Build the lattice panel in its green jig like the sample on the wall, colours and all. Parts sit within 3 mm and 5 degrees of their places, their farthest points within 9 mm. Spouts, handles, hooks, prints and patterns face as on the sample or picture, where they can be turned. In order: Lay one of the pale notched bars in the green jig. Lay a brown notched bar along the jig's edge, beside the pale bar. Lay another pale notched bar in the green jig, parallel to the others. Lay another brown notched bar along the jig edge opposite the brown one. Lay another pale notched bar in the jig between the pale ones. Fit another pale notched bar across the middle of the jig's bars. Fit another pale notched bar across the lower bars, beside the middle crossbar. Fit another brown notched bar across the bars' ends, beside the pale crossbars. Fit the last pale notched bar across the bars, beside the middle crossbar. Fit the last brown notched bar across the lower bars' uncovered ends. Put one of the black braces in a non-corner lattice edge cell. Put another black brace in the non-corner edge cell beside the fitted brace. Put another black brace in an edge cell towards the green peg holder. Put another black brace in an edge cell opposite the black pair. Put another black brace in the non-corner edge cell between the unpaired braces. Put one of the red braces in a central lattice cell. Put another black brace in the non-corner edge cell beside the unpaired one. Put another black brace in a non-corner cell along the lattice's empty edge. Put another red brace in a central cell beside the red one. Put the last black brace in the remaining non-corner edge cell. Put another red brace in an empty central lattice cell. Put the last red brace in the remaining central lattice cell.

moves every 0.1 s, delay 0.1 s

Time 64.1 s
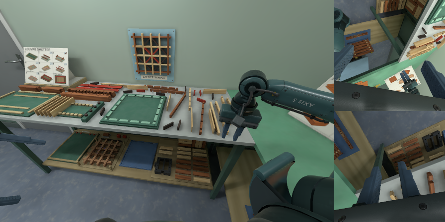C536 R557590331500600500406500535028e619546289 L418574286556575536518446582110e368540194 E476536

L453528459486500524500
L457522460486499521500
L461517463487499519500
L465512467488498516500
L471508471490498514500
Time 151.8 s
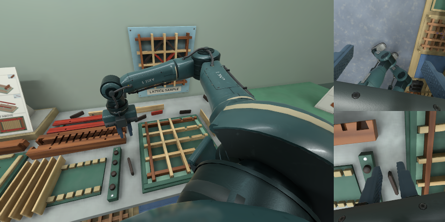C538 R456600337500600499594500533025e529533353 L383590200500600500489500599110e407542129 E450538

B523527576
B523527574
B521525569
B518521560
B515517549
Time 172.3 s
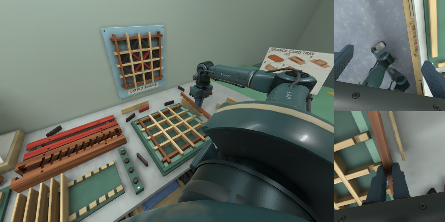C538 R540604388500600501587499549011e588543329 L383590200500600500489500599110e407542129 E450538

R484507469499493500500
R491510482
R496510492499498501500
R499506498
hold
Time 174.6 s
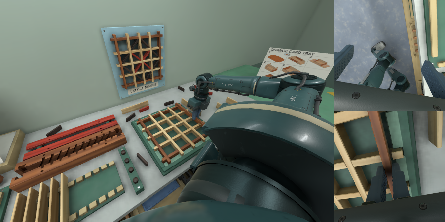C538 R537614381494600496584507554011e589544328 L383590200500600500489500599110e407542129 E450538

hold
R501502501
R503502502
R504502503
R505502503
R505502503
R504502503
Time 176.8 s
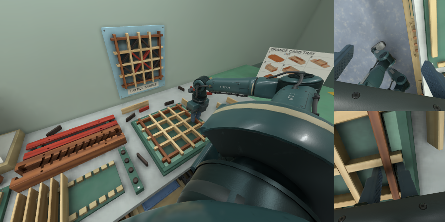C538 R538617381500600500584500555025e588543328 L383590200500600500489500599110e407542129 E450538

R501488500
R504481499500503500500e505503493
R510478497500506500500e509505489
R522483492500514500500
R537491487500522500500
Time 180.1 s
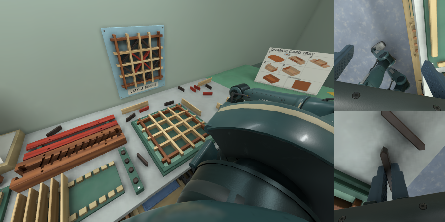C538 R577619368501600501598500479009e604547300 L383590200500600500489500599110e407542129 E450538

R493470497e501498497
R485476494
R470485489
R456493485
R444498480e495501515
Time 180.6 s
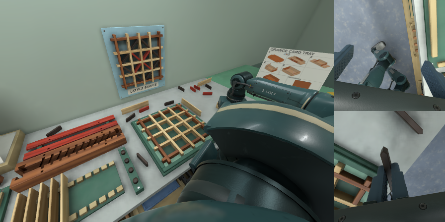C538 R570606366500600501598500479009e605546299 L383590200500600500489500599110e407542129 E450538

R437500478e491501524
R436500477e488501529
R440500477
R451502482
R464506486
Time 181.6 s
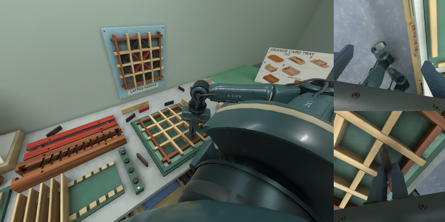C538 R528610351500600500598500480009e595545319 L383591200500600500489500599110e407542129 E450538

R500500500
hold
R500502500
R499504501
R499507501
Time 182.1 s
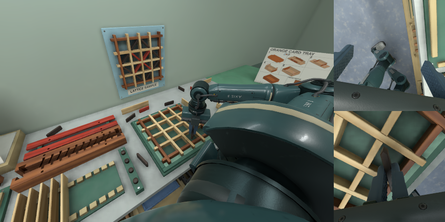C538 R528610351500600500598500480009e595545319 L383591200500600500489500599110e407542129 E450538

R499510501
R499513500
R500514500
R500515500e498504502
R500517500e498502503
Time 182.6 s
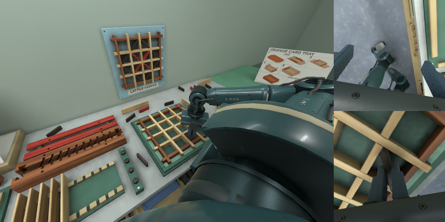C538 R528616352500600500598500480009e594544321 L383591200500600500489500599110e407542129 E450538

R500514500e498501503
R500510499
hold
hold
R500504500500500500512
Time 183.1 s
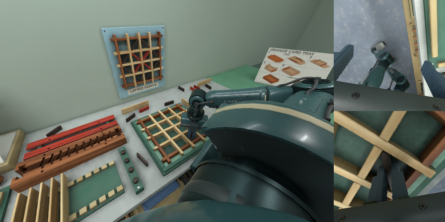C538 R528619352500600500598500480009e594544322 L383590200500600500489500599110e407542129 E450538

R500501500
hold
R500496500
R500494500
R500489500
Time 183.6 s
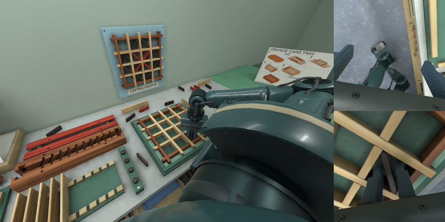C538 R528618352500600500598500480021e594544321 L383590200500600500489500599110e407542129 E450538

R502480501500499500500
R506475503500498500505
R515479508500495500500
R527487514500491500500e510504482
R542495521500487500500e513503476
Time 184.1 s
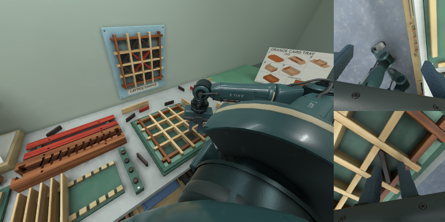C538 R532609354500600501599500485026e597544318 L383590200500600500489500599110e407542129 E450538

R553499526500483500500e513503474
R560501529500481500500e510501478
R561501531500480500500e508501482
R562501531500480499500e505501488
R562500531501480499500e502499495
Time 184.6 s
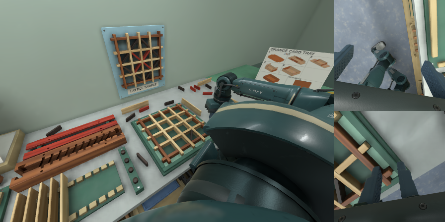C538 R561608368500600500599500516026e602545306 L383590200500600500489500599110e407542129 E450538

R556502527501481499500e500500500
R546503523500484500500
R531508517500489500500
R518514511501493499500
R508516505501497499500
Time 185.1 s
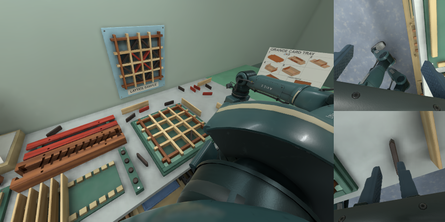C538 R585611379500600500591500542026e602546306 L383590200500600500489500599110e407542129 E450538

R502512501
R500507500
hold
hold
hold
R500505500
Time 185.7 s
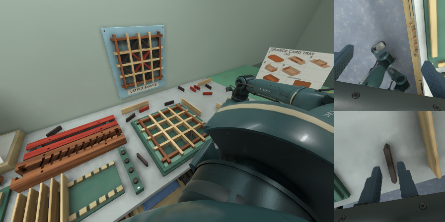C538 R586615380501600501591499542026e602546307 L383590200500600500489500599110e407542129 E450538

R501510499
R501514499
R501514500e499504502
R501511500e499505502
R501506500500500500474
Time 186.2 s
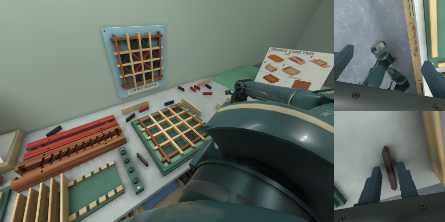C538 R587620379501600500591499542026e602546308 L383590200500600500489500599110e407542129 E450538

hold
hold
hold
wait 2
R500499500
R500495500
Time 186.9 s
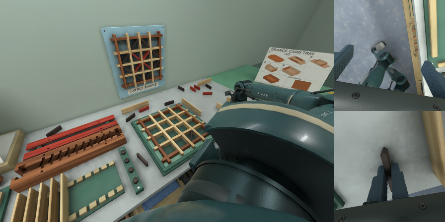C538 R587621379501600500591499542009e601547308 L383590200500600500489500599110e407542129 E450538

R500488500
R500477500
R499469499
R494469496500498500500e502499496
R486476492500494500500
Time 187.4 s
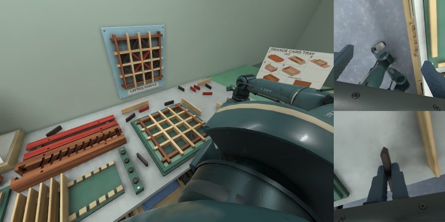C538 R586611379501600501591499542009e603545306 L383590200500600500489500599110e407542129 E450538

R471486486500489500500
R458494478499485500500
R447498472499480500500e501498498
R441499468500477501500e500500500
R437500467500477501500e498501506
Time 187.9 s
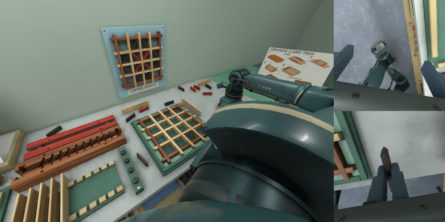C538 R570605371501600500579499561009e603544304 L383590200500600500489500599110e407542129 E450538

R437500467499477501500e494500515
R437500467499476501500e489501523
R437499467500476501500e486498529
R439499468500477500500e480499536
R443501470499478500500
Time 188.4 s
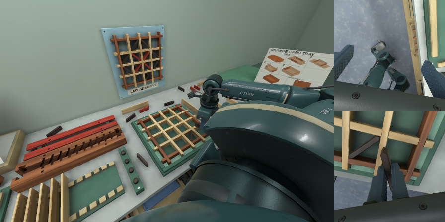C538 R537606354500600501547499588009e599544312 L383591200500600500489500599110e407542129 E450538

R453503476499482501500
R466506482500487501500
R480508489500493501500
R491510495500497500500
hold
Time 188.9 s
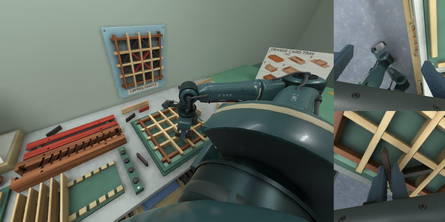C538 R515608342500600500521500598009e588543329 L383590200500600500489500599110e407542129 E450538

hold
R500500500
hold
hold
R499502501
R498505501
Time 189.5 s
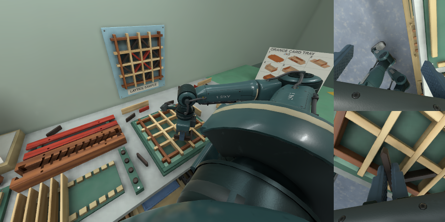C538 R515610342500600500520500598009e588543329 L383590200500600500489500599110e407542129 E450538

R498508501
R498510500
R499513500
R499514500
R500515500
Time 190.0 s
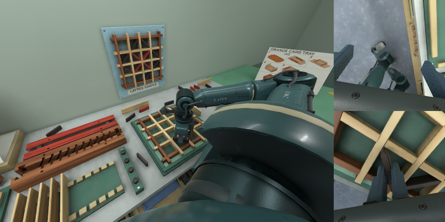C538 R514614343500600500520500598009e586543331 L383590200500600500489500599110e407542129 E450538

R500517500
R500515500499500500500
R500510500
R500507500
hold
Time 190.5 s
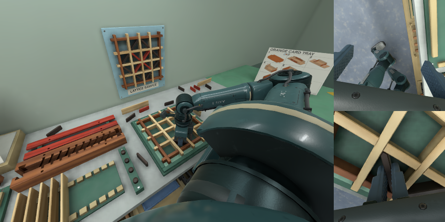C538 R514619343500600500520500598009e585543332 L383590200500600500489500599110e407542130 E450538

hold
R500504500500500500512
R500501500
R499497500
hold
R500494500
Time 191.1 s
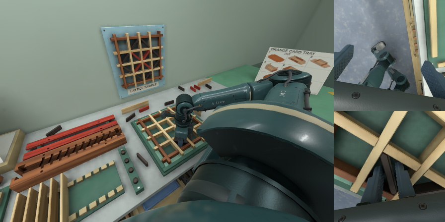C538 R514619343500600500520500598021e585543332 L383590200500600500489500599110e407542129 E450538

R500489501
R499480500
R495475497500502500505
R485479493500506500500
R472487488500511500500
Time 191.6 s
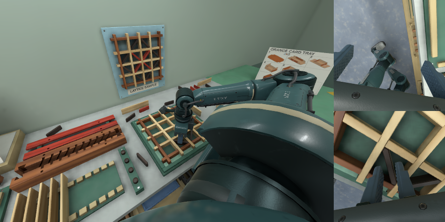C538 R512610342500600500522500597026e585542332 L383590200500600500489500599110e407542129 E450538

R458494481500517499500
R448498475500521500500
R443500472500523500500e433497538 Le499500500
R443500473500524500500e429495531
R451501478500521500500
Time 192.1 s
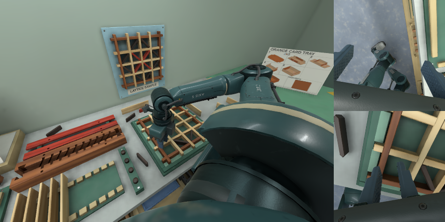C538 R487608330500600500553500585026e556542350 L383590200500600500489500599110e407542129 E450538

R462505482500516501500
R477508489500509501500
R488509495500505501500
R496506498
hold
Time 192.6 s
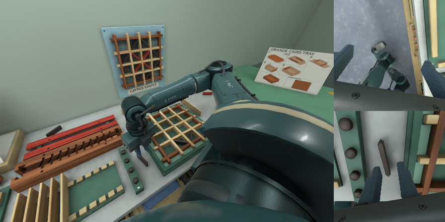C538 R473611323500600500569500572026e541543353 L383590200500600500489500599110e407542129 E450538

R500500500
hold
hold
R498503500
R497508499
R496515498
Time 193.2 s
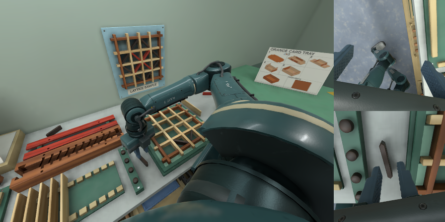C538 R472612323500600500569500572026e541543353 L383590200500600500489500599110e407542129 E450538

R496519498
R498519499499500500500
R500516500
R500511500
R500505500500500500474
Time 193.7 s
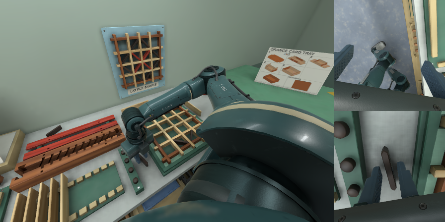C538 R471621323500600499569501572026e538547353 L383590200500600500489500599110e407542129 E450538

R499502500
hold
R500500500
hold
hold
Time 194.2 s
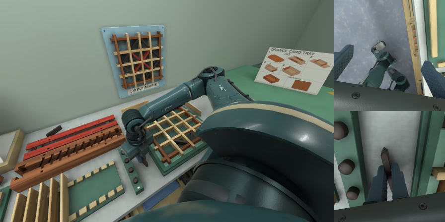C538 R471622323500600499569501572009e538547353 L383590200500600500489500599110e407542129 E450538

R500499500
R500495500
R500489500
R500479500
R501472501e504487500
R503471504500497500500e508485500
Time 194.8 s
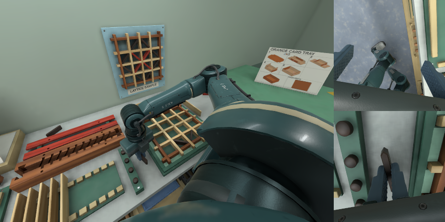C538 R471615323500600499569501572009e539546353 L383590200500600500489500599110e407542129 E450538

R508475509500494500500
R516484519500487500500
R524492529500480500500
R531498538500475499500
R534500541500472500500
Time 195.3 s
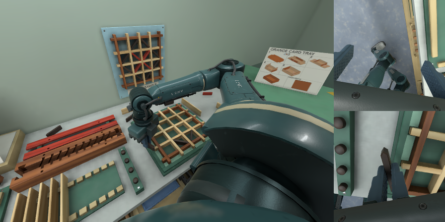C538 R479606332499600499552501585009e549541352 L383590200500600500489500599110e407542129 E450538

R529503536500475500500
R522506527501481500500
R513509516501488500500
R506509507
R502506502500498500500
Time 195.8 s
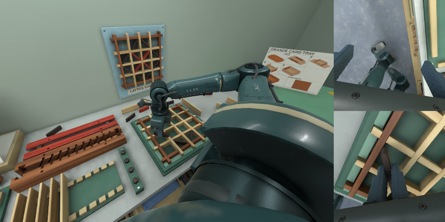C538 R491609347500600500521500598009e566542345 L383590200500600500489500599110e407542129 E450538

hold
hold
hold
R499502500
R498504500
R498507500500501499500
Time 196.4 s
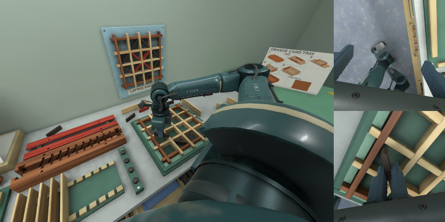C538 R491610347500600500520500598009e566543346 L383590200500600500489500599110e407542129 E450538

R499509501
R499512501
R499514500
R500516500
R500517500
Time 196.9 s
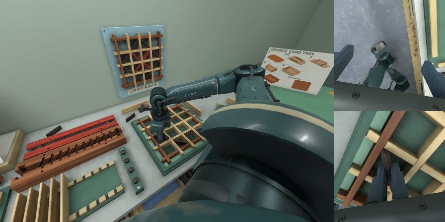C538 R491615347501600500521500598009e564544347 L383590200500600500489500599110e407542129 E450538

R500514500
R500510500
hold
hold
hold
R500504500500500500512
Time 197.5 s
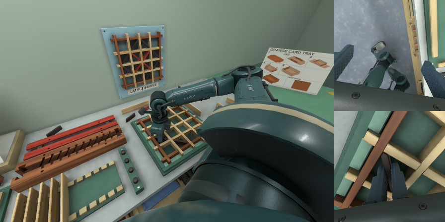C538 R491619347501600500521500598009e563544347 L383590200500600500489500599110e407542129 E450538

R500501500
hold
R500496500
R500493500
R499489501
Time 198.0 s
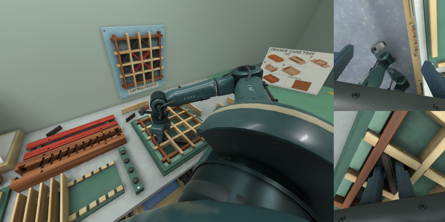C538 R491618347501600500521500598021e563544347 L383590200500600500489500599110e407542129 E450538

R498481502500499500500
R496476504500497500505
R488479512500490500500e490493505
R478487521500483500500e478494510
R466495533500474500500e465496514
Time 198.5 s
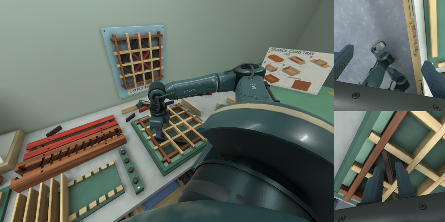C538 R488610349500600500515500599021e562543347 L383590200500600500489500599110e407542129 E450538

R458499541500468500500e455498513
R452499546500464500500e448497513
R450499547500462500500
R449499548500461500500
R450500547500462500500
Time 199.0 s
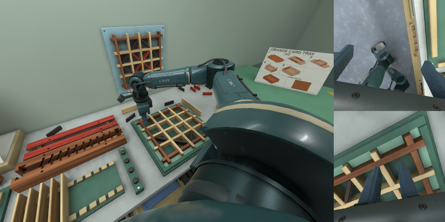C538 R467608370500600499460501592026e539541353 L383590200500600500489500599110e407542129 E450538

R455501542501466501500
R463502535501472501500
R475508525501481501500
R485514515501488500500
R494517507
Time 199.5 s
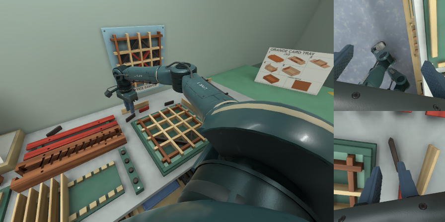C538 R446610389500600499417501556026e509545351 L383591200500600500489500599110e407542129 E450538

R498513503
R500507501
hold
hold
hold
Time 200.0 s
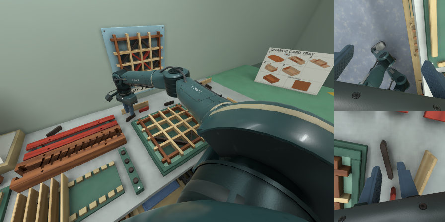C538 R445615390500600499416501554026e507547350 L383590200500600500489500599110e407542129 E450538

R500505499
R500511498
R500517497500501500500
R499517497
R500513498
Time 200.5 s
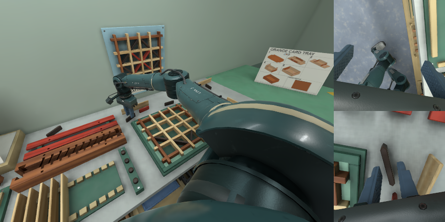C538 R445620389500600500416500555026e507549350 L383590200500600500489500599110e407542129 E450538

R500507500500501500474
R500503500
hold
hold
hold
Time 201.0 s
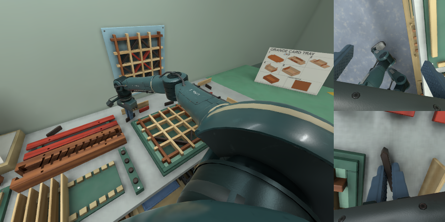C538 R445622389500600500417501555009e506551349 L383590200500600500489500599110e407542129 E450538

hold
R500499500
R500495500
R500490500
R500480500
R501472500
R505470500500499500500
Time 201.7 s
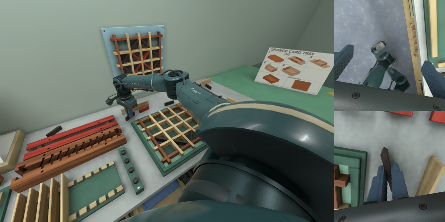C538 R445616389500600500417500555009e508547350 L383590200500600500489500599110e407542129 E450538

R511474498499497500500
R522483496499494500500
R534491494500491500500
R548498493500488500500e555493507
R557500491499485500500
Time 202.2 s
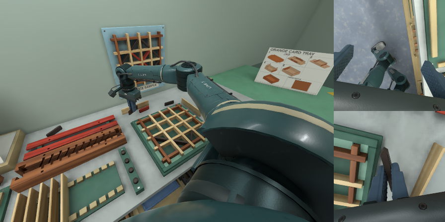C538 R453607388500600500413500549009e520543353 L383591200500600500489500599110e407542129 E450538

R560501490499484500500
R557502490499485500500
R546504492499488499500
R534506494499491499500
R520508497
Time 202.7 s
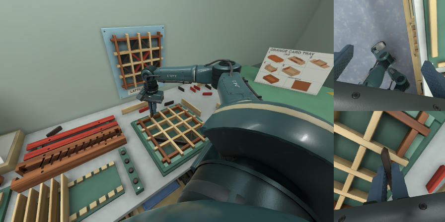C538 R483608383500600500403500524009e551542351 L383591200500600500489500599110e407542129 E450538

R510509499500498500500
hold
R500503500
hold
R500500500
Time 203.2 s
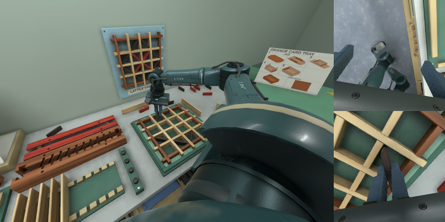C538 R487611383500600499402500520009e554543350 L383591200500600500489500599110e407542129 E450538

hold
R500501500
R500504500
R500507500
R500509500
R500512500
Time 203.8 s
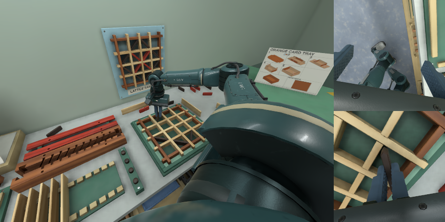C538 R487613383500600499402500521009e553543351 L383591200500600500489500599110e407542129 E450538

R501515500
R500517500
R500517500
R500514500
R500510500
